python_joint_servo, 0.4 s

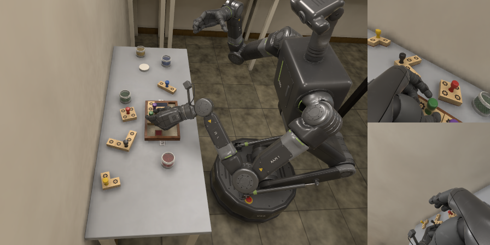R joints 38 36 18 134 -94 70 -98, 427 -174 299, 6 100 -5, 100 -6 3, 96, tips 15 -12 123, 21 106 124, 4 106 125, -13 107 122, -28 104 102. L joints 49 20 -41 109 -5 -78 112, 639 87 50, 63 -53 -58, -66 -75 -4, 15, tips 16 -26 124, 16 -68 125, 7 -44 67, -10 -41 60, -22 -41 54. Torso joints 155. Camera 586 764 851, -7 -63 -78, -100 -1 10
right.servo_j([0.667, 0.629, 0.311, 2.342, -1.643, 1.215, -1.712])
right.gripper.move(0.096)
right.move_thumb(0.015, -0.012, 0.123)
right.move_index(0.021, 0.106, 0.124)
right.move_middle(0.004, 0.106, 0.125)
right.move_ring(-0.013, 0.107, 0.122)
right.move_little(-0.028, 0.104, 0.102)
left.servo_j([0.863, 0.353, -0.710, 1.906, -0.080, -1.356, 1.950])
left.gripper.move(0.015)
left.move_thumb(0.016, -0.026, 0.124)
left.move_index(0.016, -0.068, 0.125)
left.move_middle(0.007, -0.044, 0.067)
left.move_ring(-0.010, -0.041, 0.060)
left.move_little(-0.022, -0.041, 0.054)
torso.move(0.155)

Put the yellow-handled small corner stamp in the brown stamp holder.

left.servo_j([0.869, 0.357, -0.690, 1.903, -0.100, -1.393, 1.964])
left.gripper.move(0.019)
left.move_thumb(0.015, -0.022, 0.124)
left.move_index(0.015, -0.072, 0.125)
left.move_middle(0.006, -0.044, 0.073)
left.move_ring(-0.010, -0.039, 0.064)
left.move_little(-0.022, -0.040, 0.058)
